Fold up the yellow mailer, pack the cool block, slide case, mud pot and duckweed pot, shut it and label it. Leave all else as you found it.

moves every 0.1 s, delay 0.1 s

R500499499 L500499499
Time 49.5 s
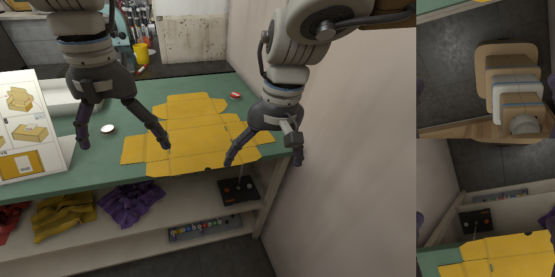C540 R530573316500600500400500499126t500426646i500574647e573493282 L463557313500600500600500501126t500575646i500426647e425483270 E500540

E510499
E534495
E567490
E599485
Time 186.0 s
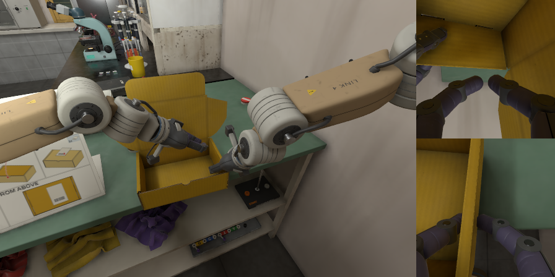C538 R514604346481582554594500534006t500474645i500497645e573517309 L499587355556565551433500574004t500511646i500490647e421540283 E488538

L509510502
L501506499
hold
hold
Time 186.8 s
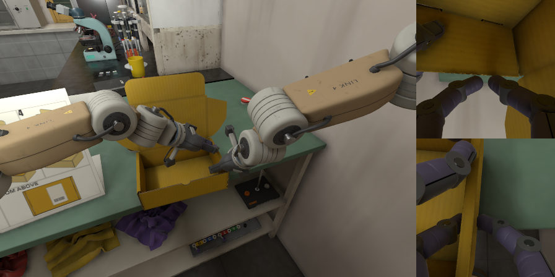C538 R514604346481582554594500534006t500475645i500497645e573517309 L503592357556564552432500574004t500511646i500490647e423542283 E488538

L499507498
L499508499
Ri500494497 L500507499
L500506498i500497501
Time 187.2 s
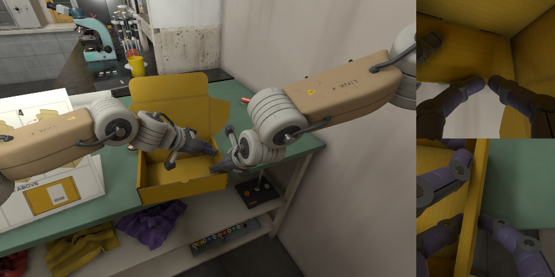C538 R514604347481582554594500534006t500475645i500498646e573517309 L503595357556564552432500574002t500511646i500492646e423544283 E488538

L500504498
Li500496502
hold
Li500496502
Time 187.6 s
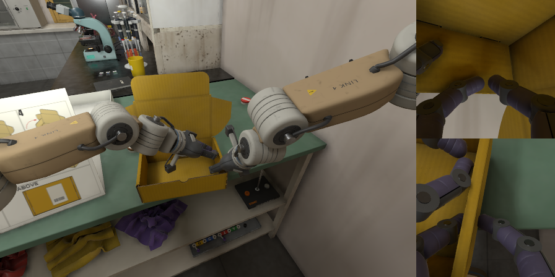C538 R514604346481582554594500534006t500475645i500498646e573517309 L503597357556564552432500574003t500511646i500491646e423546283 E488538

Li500496501
L501499498
L501501498i500496501
L500502498
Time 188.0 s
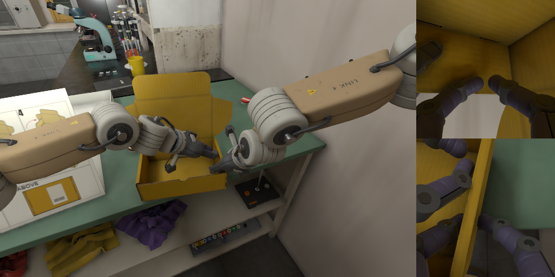C538 R514604346481582554594500534006t500475645i500497646e573517309 L503597357556564552432500574004t500511646i500490646e423546283 E488538

L499501499
Li500496501
hold
Li500497501
L500498498
L500491498
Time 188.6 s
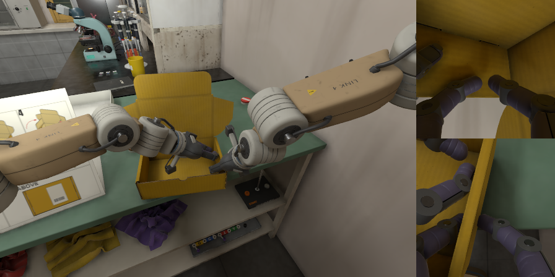C538 R514604346481582554594500534006t500475645i500497646e573517309 L503598357556564552432500574005t500511646i500489647e423546283 E488538

L500484499i500498501
L500481499
L500483498i500499501
L499489499i500502500
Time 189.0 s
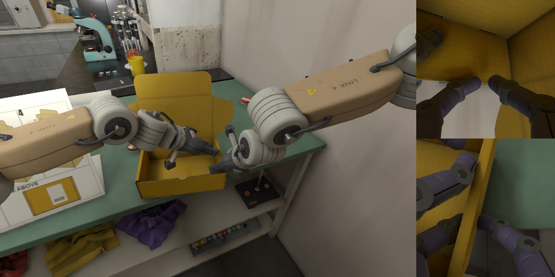C538 R514604346481582554594500534006t500475645i500497646e573517309 L503592357556564552432500574007t500511646i500487647e423542283 E488538

Li500502499
Li500502499
hold
L500499498500501500500
L501499499500504500500
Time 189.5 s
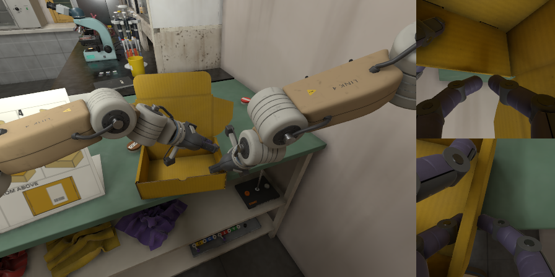C538 R514604346481582554594500534006t500475645i500497646e573517309 L503590357556564552432500574005t500511646i500489647e423542283 E488538

L502499501500508500500
L502498502500510500500
L502498501501510500500
hold
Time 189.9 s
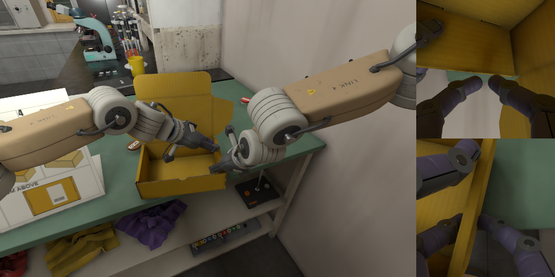C538 R514604346481582554594500534006t500475645i500497646e573517309 L504591358562564545442500581005t500511646i500489647e426541283 E488538

L500499498500502499500
L500499498
L500498498500500500500
L500499498
